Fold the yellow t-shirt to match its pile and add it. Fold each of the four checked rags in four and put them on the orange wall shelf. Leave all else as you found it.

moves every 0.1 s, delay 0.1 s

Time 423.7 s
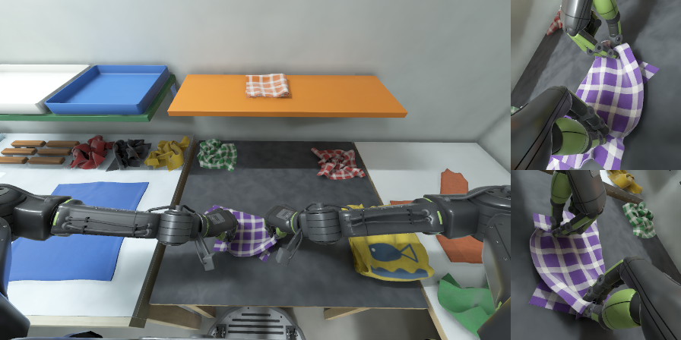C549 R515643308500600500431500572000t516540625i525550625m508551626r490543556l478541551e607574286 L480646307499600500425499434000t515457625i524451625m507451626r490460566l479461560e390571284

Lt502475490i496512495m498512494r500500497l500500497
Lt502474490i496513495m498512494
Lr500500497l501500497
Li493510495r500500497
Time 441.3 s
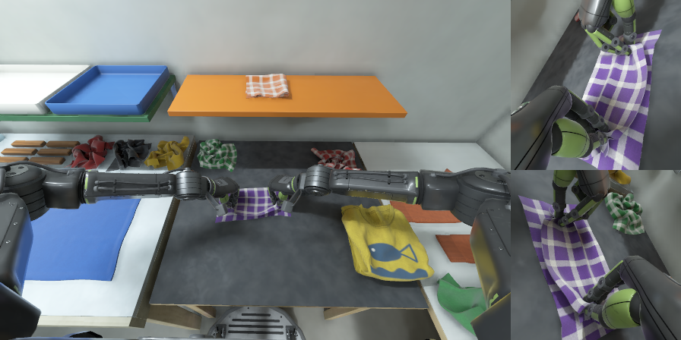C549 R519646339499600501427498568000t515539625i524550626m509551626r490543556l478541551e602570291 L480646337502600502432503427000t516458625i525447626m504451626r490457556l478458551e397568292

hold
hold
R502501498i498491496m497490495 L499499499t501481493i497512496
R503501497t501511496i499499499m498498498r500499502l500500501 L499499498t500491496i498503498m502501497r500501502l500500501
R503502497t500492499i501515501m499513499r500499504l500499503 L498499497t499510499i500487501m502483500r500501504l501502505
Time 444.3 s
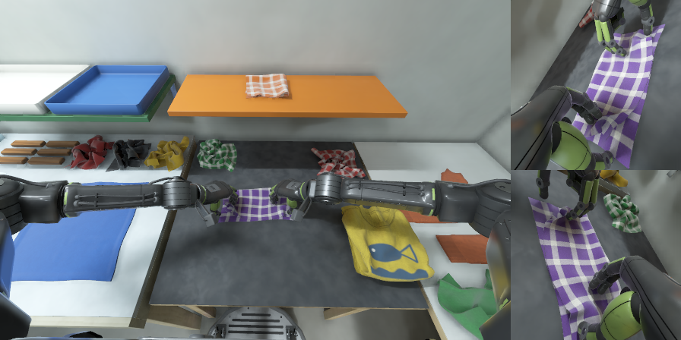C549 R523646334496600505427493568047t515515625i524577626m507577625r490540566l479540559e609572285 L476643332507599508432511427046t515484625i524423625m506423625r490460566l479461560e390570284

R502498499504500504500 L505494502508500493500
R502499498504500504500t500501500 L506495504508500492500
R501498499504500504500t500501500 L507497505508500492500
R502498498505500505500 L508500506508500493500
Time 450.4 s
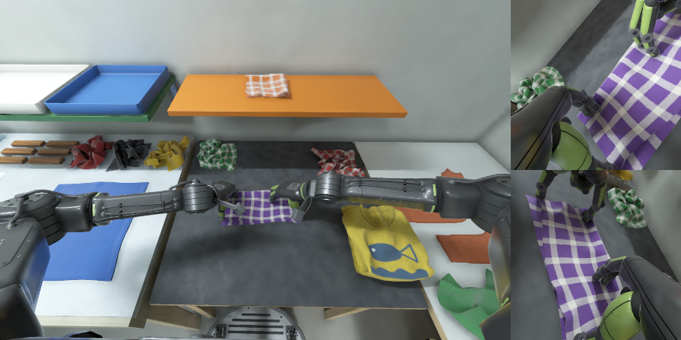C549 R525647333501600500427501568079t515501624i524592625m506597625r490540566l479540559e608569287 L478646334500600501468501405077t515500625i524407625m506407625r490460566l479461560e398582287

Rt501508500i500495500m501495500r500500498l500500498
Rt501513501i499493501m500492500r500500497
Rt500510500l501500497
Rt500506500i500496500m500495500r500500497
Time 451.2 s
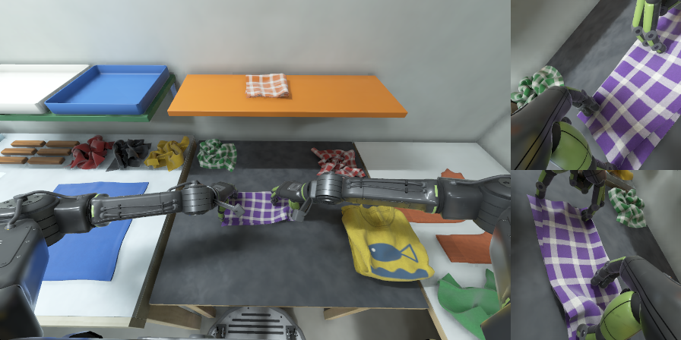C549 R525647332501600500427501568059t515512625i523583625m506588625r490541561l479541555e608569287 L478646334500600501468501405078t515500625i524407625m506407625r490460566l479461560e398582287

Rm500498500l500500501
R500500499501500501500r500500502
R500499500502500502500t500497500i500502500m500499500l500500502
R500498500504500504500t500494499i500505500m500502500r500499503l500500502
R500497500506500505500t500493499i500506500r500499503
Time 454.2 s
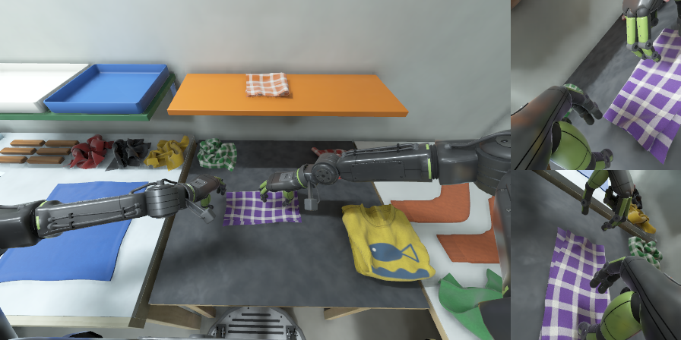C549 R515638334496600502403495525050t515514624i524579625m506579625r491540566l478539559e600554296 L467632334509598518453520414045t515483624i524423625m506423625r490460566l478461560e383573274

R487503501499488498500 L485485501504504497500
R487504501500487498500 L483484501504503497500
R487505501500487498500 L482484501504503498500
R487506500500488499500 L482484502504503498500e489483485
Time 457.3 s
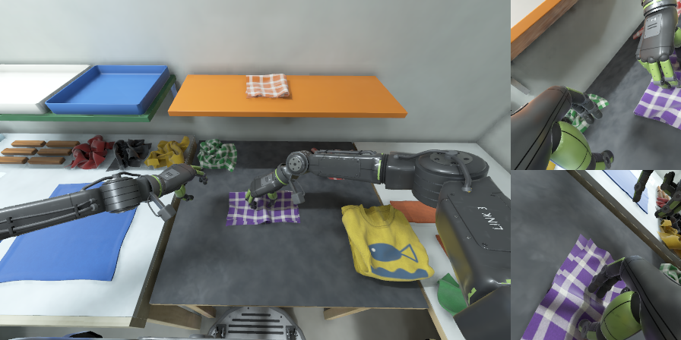C549 R506647336500600500400500498036t515518624i524569625m506569625r491540566l478539559e588568301 L456623336517595526449531420046t515483624i524423625m506423625r490460566l478461560e375564263

Ri500495500m500495500
Ri500495500m500495500
Ri500495500m500495500
Ri500495500m500495500
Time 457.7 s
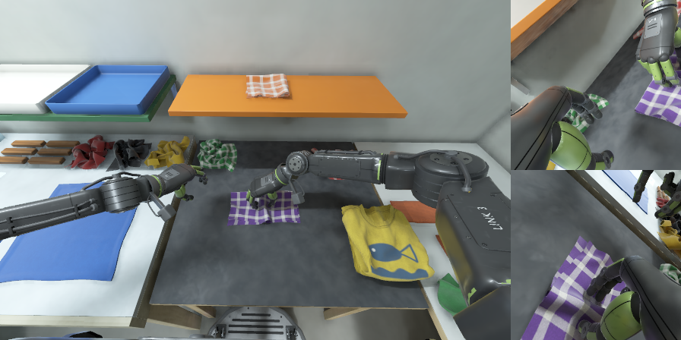C549 R506647336500600500400500498030t515516624i524562625m506562625r491540566l478539559e588568301 L456623336517595526449531420046t515483624i524423625m506423625r490460566l478461560e375564263

Ri500495500m500495500
Ri500495500m500495500
Ri500495500m500495500
Ri500495500m500495500
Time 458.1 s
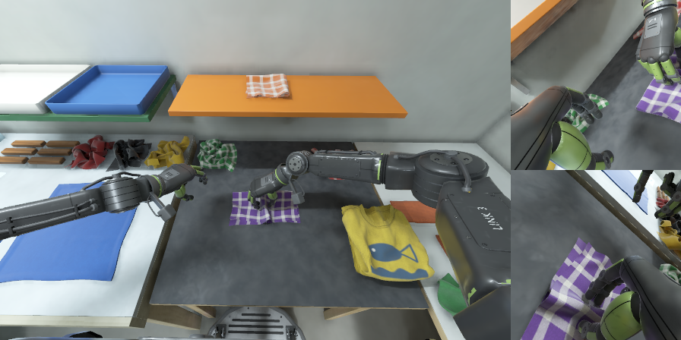C549 R506647336500600500400500498024t515516624i524556626m506556625r491540566l478539559e588568301 L456623336517595526449531420046t515483624i524423625m506423625r490460566l478461560e375564263

Ri500495500m500495500
Ri500495500m500495500
Ri500495499m500495500
Ri500495499m500495500
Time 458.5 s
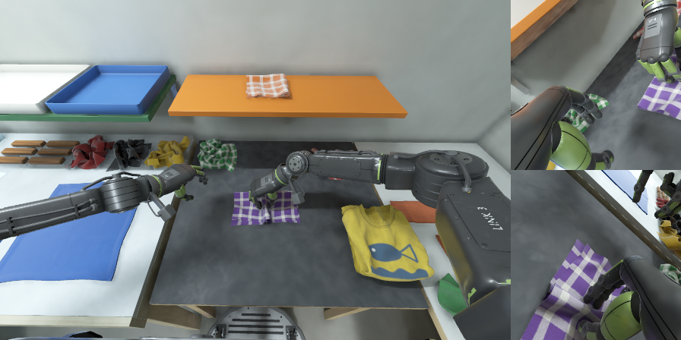C549 R506647336500600500400500498019t515516624i524550625m506550625r491540566l478539559e588568301 L456623336517595526449531420046t515483624i524423625m506423625r490460566l478461560e375564263

Rt500509499i500498499m500498499
Rt501517498i498495498m499496497r499501498l501500498
Rt502525495i497492496m499493495r500500497
Rt502523495i498493497m499492496r500500497l501501497
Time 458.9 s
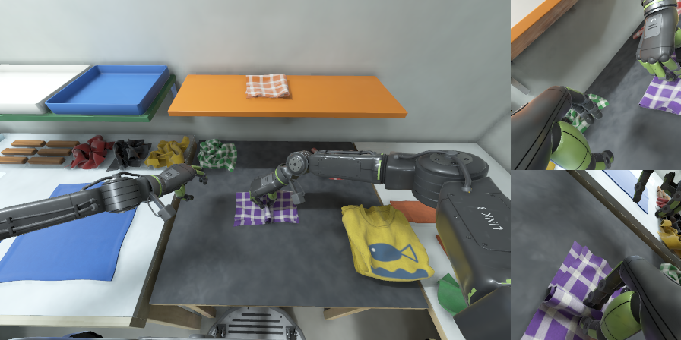C549 R506647336500600500400500498002t515526623i521542623m506545623r490540564l479539558e588568301 L456623336517595526449531420046t515483624i524423625m506423625r490460566l478461560e375564263

Rt501519495i499495498m500493497r500500497
Rt501519495m500493498r500500497l500500498
Rt501520495r500500497l500500498
Ri497496498r500500497l500500498
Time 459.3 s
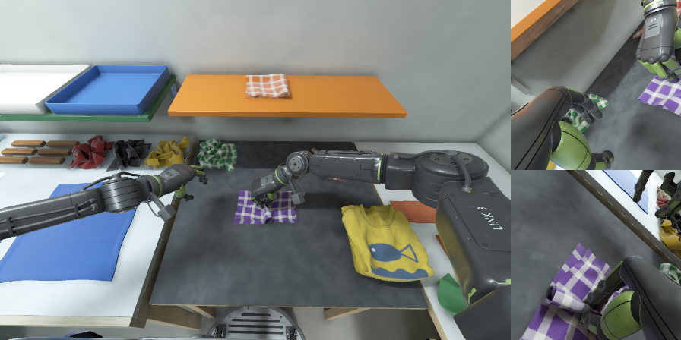C549 R506647336500600500400500498000t516528624i523543623m504543623r490540560l479540555e588568301 L456623336517595526449531420046t515483624i524423625m506423625r490460566l478461560e375564262

Rl500501498
Rt501520494r500501497l500501498
Ri498493497l500501498
Rl500501498
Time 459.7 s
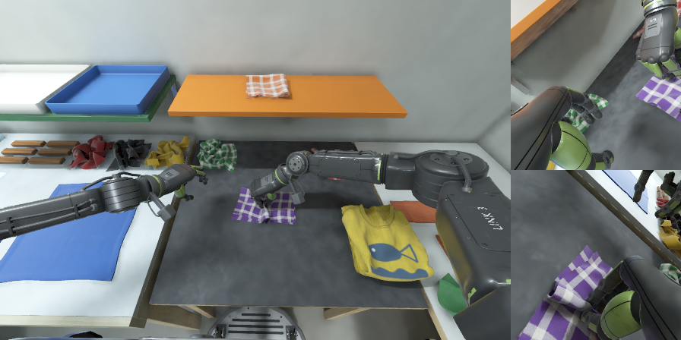C549 R506647336500600500400500498000t516529624i522544624m503543623r491541557l478541552e588568301 L456623336517595526449531420046t515483624i524423625m506423625r490460566l478461560e375564262

Rr499501499
hold
Rr499501499
Rr500502499
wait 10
R501499498
R501496498e500495501
R501491498
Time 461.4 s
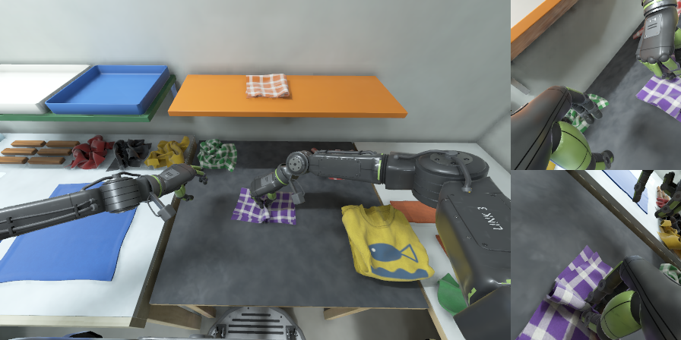C549 R506647336500600500400500498000t516529624i522544624m503543623r490543556l478542551e588567301 L456623336517595526449531420046t515483624i524423625m506423625r490460566l478461560e375564262

R501486498
R502484499
R502485499
R501485499
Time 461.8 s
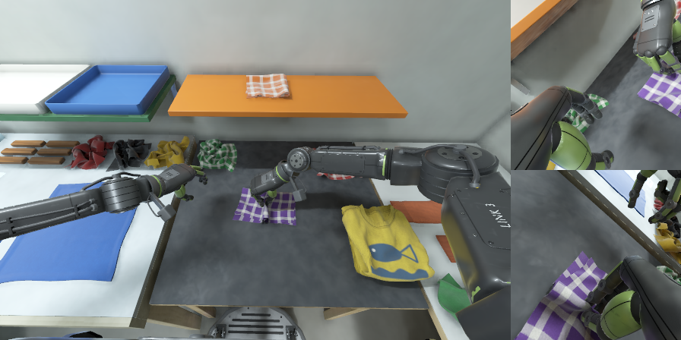C549 R507641336500600500400500498000t516529624i522544624m503543623r490543556l478542551e589563301 L456623336517595526449531420046t515483624i524423625m506423625r490460566l478461560e375564262

R501485499
R501485499
R501485499
R501488499
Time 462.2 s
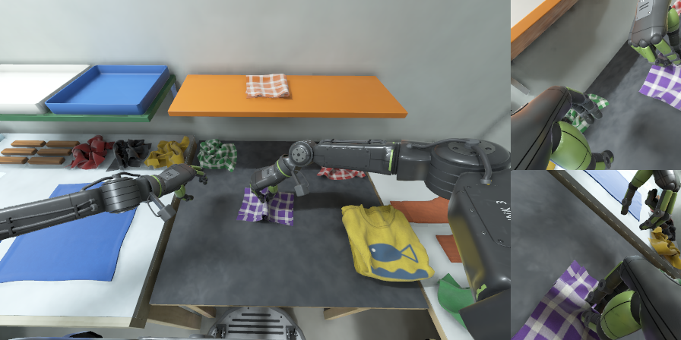C549 R507635335500600500400500498000t516529624i522544624m503543623r490543556l478542551e591560301 L456623336517595526449531420046t515483624i524423625m506423625r490460566l478461560e375564262

R501491499
hold
hold
R501499499
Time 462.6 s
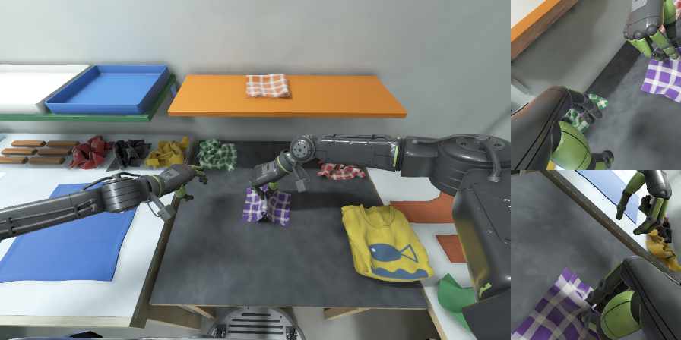C549 R507633336500600500400500498000t516529624i522544624m503543623r490543556l478542551e591559301 L456623336517595526449531420046t515483624i524423625m506423625r490460566l478461560e375564262

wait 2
R502491499500502500500e502490500
R504481499500504501500
R506471500500507502500
R507465500500509502500
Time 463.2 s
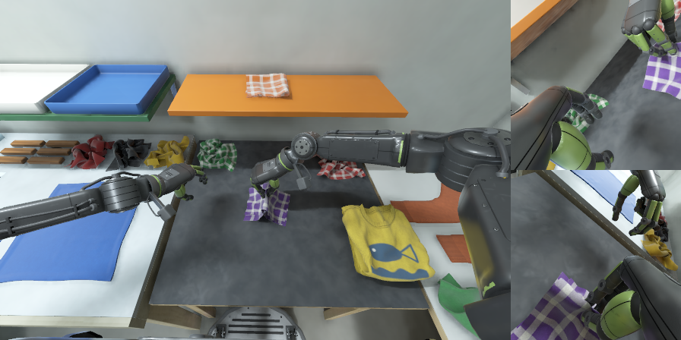C549 R508628336499600500400499502000t516529624i522544624m503543623r490543556l478542551e594553300 L456622336517595526449531420046t515483624i524423625m506423625r490460566l478461560e375564262

R508463501501510502500
R509465500501510502500e512476492
R509467500500511502500e513476490
R509468500500512502500e511477490
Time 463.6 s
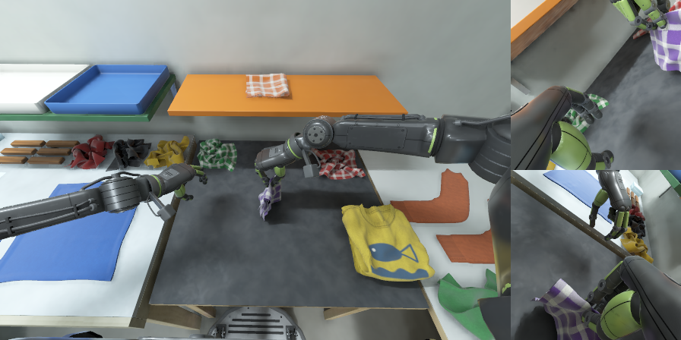C549 R511613336496600501402496517000t516529624i522544624m503543623r490543556l478542551e600543296 L456622336517595526449531420046t515483624i524423625m506423625r490460566l478461560e374564262

R510470500500512502500e511478489
R511471500500513501500
R512473500500513501500
R512474500501513501500
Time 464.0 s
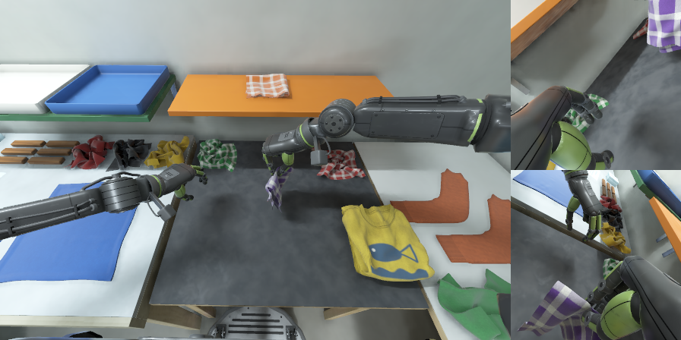C549 R515600337494600503407494536000t516529624i522544624m503543624r490543556l478542551e605533291 L456623336517595526449531420046t515483624i524423625m506423625r490460566l478461560e374564262

R512475500501514501500
R513474500501514501500e506478486
R513475500500513501500e506479485
R513475501500513501500
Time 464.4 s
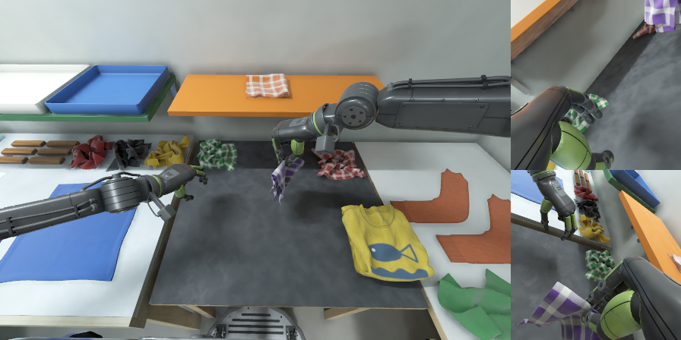C549 R520590338493600505416491554000t516529624i522544624m503543624r490543556l478542551e608524284 L456623336517595526449531420046t515483624i524423625m506423625r490460566l478461560e374564262

R513475501500514501500
R513474501500514501500
R513474501500513500500
R512474502500513499500
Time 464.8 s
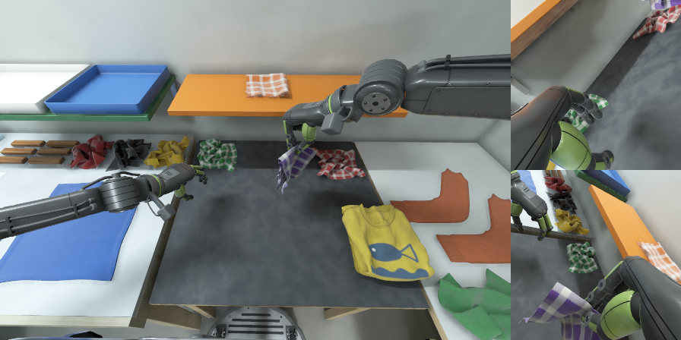C549 R526577339493599507431490571000t516529624i522544624m503543624r490543556l478542551e610518278 L456622336517595526449531420046t515483624i524423625m506423625r490460566l478461560e374564262

R512474503500514499500
R513474503500514500500e499484489
R513474503500513500500
R513474504499513500500
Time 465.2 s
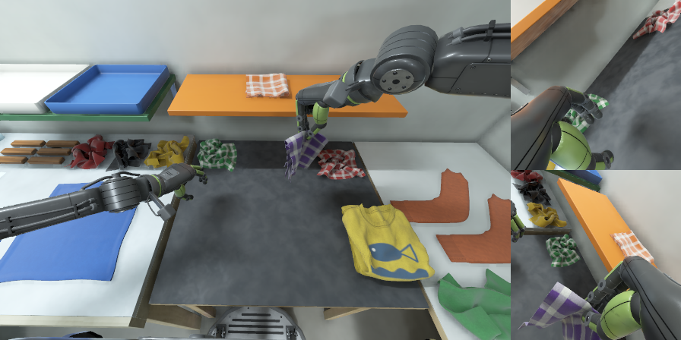C549 R532567341495600509447490584000t516529624i522544624m503543624r490543556l478542551e611512273 L456622336517595526449531420046t515483624i524423625m506423625r490460566l478461560e374564262

R513475505499513499500
R513475506500514499500
R513475507500514500500
R513476507499513500500e493486495
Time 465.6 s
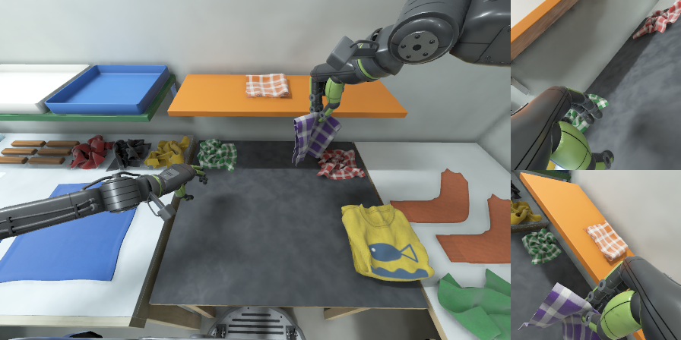C549 R537556344497600509465491593000t516529624i522544624m503543624r490543556l478542551e609507270 L456622336517595526449531420046t515483624i524423625m506423625r490460566l478461560e374564263

R513475510499513499500
R513475515498513499500
R513476521498512499500
R513476526498512499500
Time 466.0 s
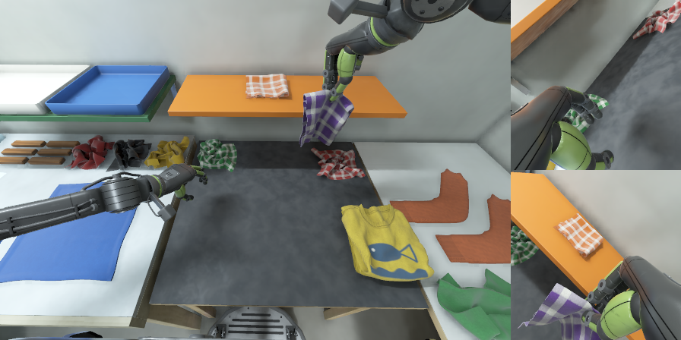C549 R543546351499600507484493598000t515529624i522544624m503543624r490543556l478542551e604502271 L456623336517595526449531420046t515483624i524423625m506423625r490460566l478461560e374564263

R511480530497512500500
R509486532497511500500
R508492533498507499500e476499519
R506496532499504499500
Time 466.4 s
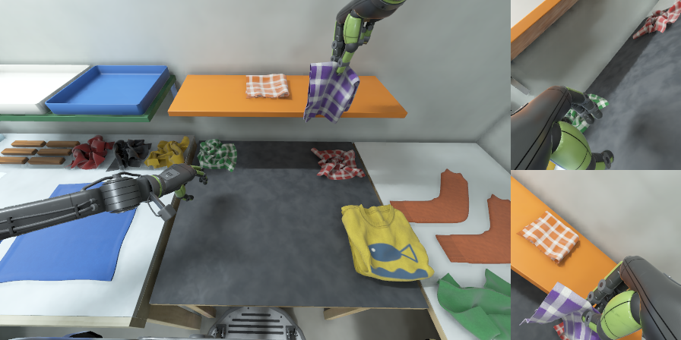C549 R546540363500600502498498600000t515529624i522544624m503543624r490543556l478542551e595501278 L456623336517595526449531420046t515483624i524423625m506423625r490460566l478461560e374564262

R505498533499502500500
R505499534499502500500
R504499529
R502499521500501500500
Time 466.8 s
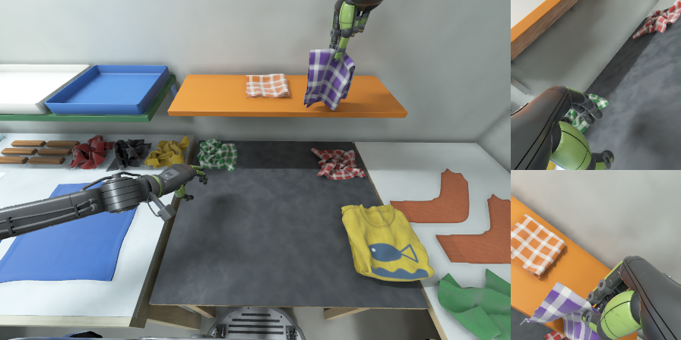C549 R548539378501600500501500600000t515529624i522544624m503543624r490543556l478542551e585505288 L456622336517595526449531420046t515483624i524423625m506423625r490460566l478461560e374564262

R501499510
hold
hold
hold
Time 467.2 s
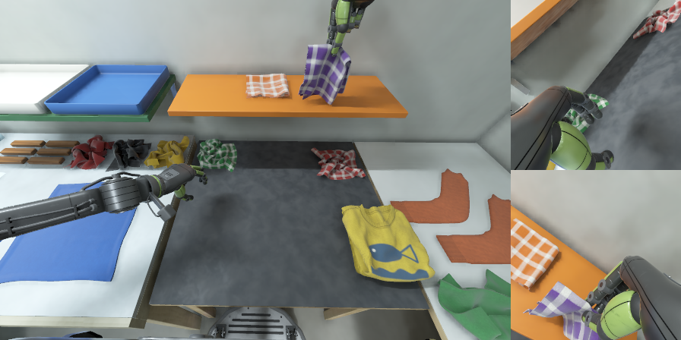C549 R548539382501600500502500600000t515529624i522544624m503543624r490543556l478542551e583506290 L456622336517595526449531420046t515483624i524423625m506423625r490460566l478461560e375564262

hold
hold
hold
hold
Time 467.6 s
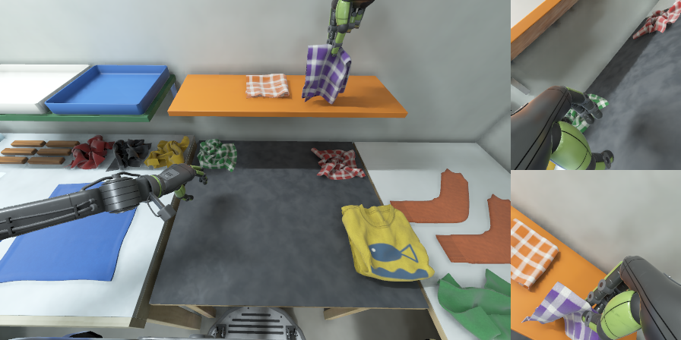C549 R548539382501600500502500600000t515529624i522544624m503543624r490543556l478542551e583506290 L456623336517595526449531420046t515483624i524423625m506423625r490460566l478461560e374564262

hold
hold
hold
hold
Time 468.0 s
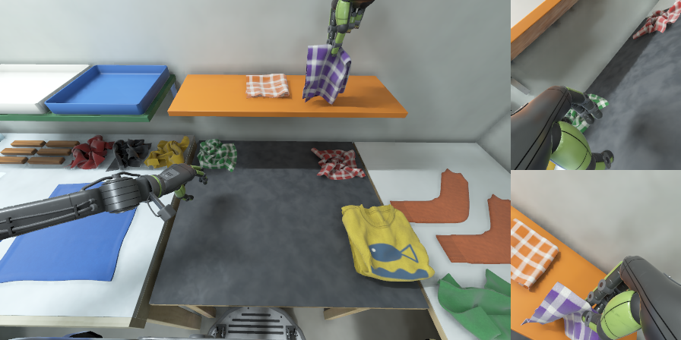C549 R548539382501600500502500600000t515529624i522544624m503543624r490543556l478542551e583506290 L456622336517595526449531420046t515483624i524423625m506423625r490460566l478461560e374564262

hold
hold
hold
hold
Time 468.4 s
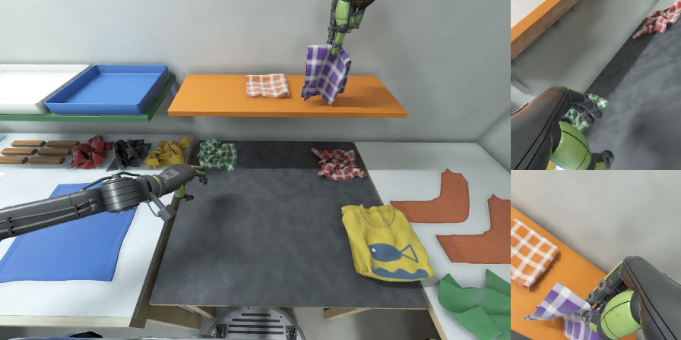C549 R548539382501600500502500600000t515529624i522544624m503543624r490543556l478542551e583506290 L456623336517595526449531420046t515483624i524423625m506423625r490460566l478461560e374564262

hold
hold
hold
hold
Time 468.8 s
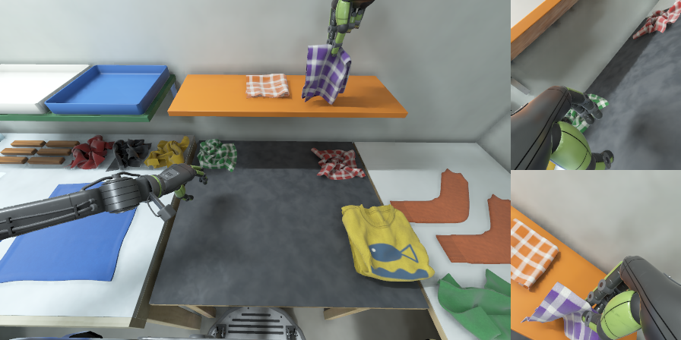C549 R548539382501600500502500600000t515529624i522544624m503543624r490543556l478542551e583506290 L456623336517595526449531420046t515483624i524423625m506423625r490460566l478461560e374564262

R502502499
R502506500
R503510501
R503511503e500504501
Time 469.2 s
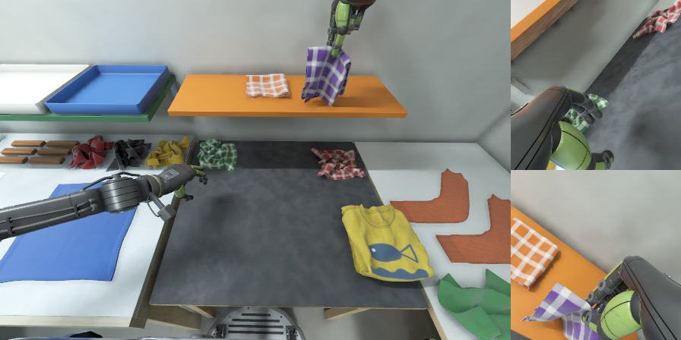C549 R549542382501600500502500600000t515529624i522544624m503543624r490543556l478542551e584507290 L456623336517595526449531420046t515483624i524423625m506423625r490460566l478461560e374564262

R502510505502500501500
R502508507503500500500
R503508509503500500500
R502508511504500500500
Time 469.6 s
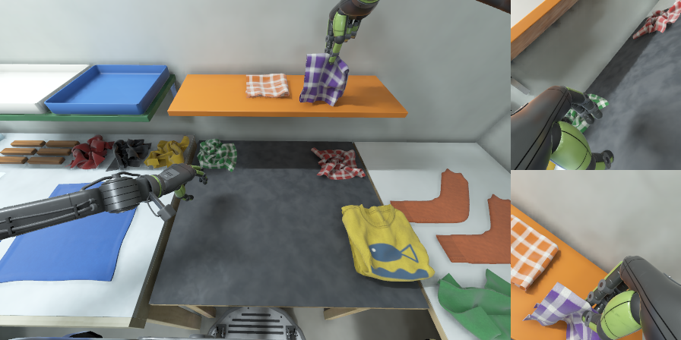C549 R549546386500600503502497600000t515529624i522544624m503543624r490543556l478542551e584508292 L456622336517595526449531420046t515483624i524423625m506423625r490460566l478461560e374564262

R502508512504501500500
R502507512503501500500
R501508511503500500500
R501508510504500500500
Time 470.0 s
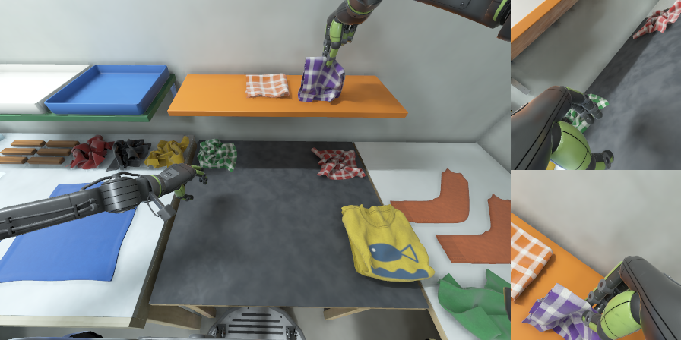C549 R550549391500600507502493600000t515529624i522544624m503543624r490543556l478542551e582512294 L456622336517595526449531420046t515483624i524423625m506423625r490460566l478461560e374564262

R501508510504500500500
R501508510503500500500
R501508510503500500500
R501509509504500500500
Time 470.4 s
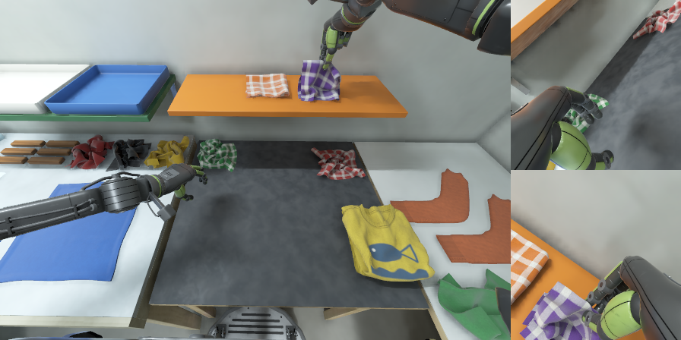C549 R550554397501599512502488599000t515529624i522544624m503543624r490543556l478542551e581515297 L456622336517595526449531420046t515483624i524423625m506423625r490460566l478461560e374564262

R502508510504500500500
R502509509503500500500
R501509509503500500500e493506505
R501509509504500500500
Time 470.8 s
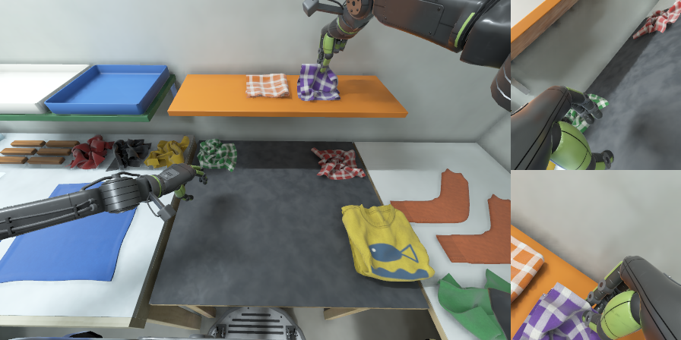C549 R550558401501599517502483599000t515529624i522544624m503543624r490543556l478542551e580518298 L456622336517595526449531420046t515483624i524423625m506423625r490460566l478461560e374564262

R501509509504501500500
R502510508504501500500
R502510508505500500500
R502510508504500500500
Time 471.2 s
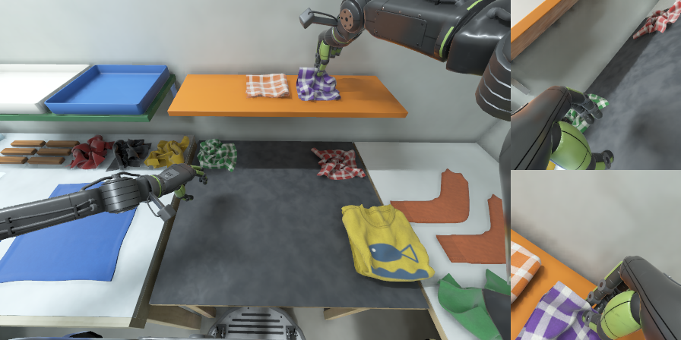C549 R550562406501598522502478597000t515529624i522544624m503543624r490543556l478542551e579520300 L456622336517595526449531420046t515483624i524423625m506423625r490460566l478461560e375564262

R501510508504500500500
R501509508504500500500
R501509506504500500500
R501506504e499511504
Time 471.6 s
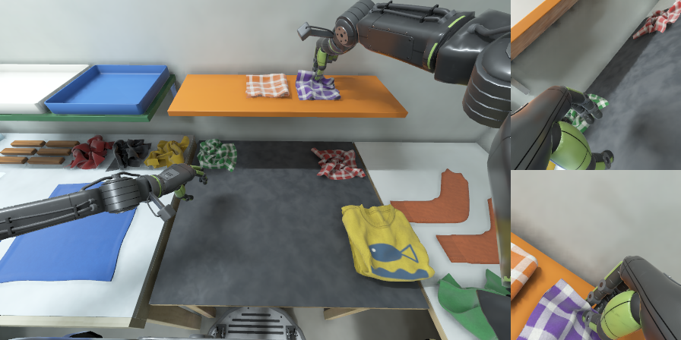C549 R550567411501596528502472596000t515530624i522544624m503543624r490543556l478542551e578524302 L456622336517595526449531420046t515483624i524423625m506423625r490460566l478461560e374564262

Re500509503
hold
hold
hold
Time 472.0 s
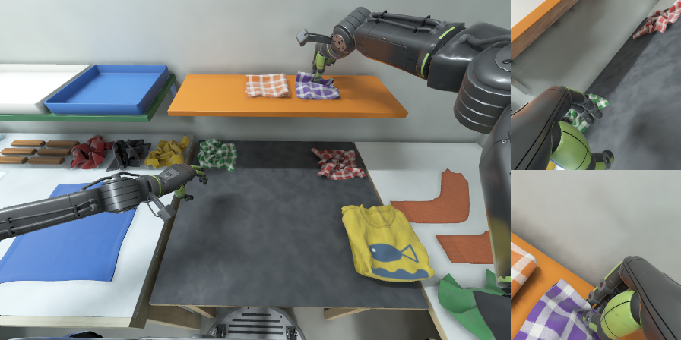C549 R550568411501596529502471596000t515530624i522544624m503543624r490543556l478542551e578526302 L456622336517595526449531420046t515483624i524423625m506423625r490460566l478461560e374564262

hold
hold
R502498498
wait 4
R501499498502499500500
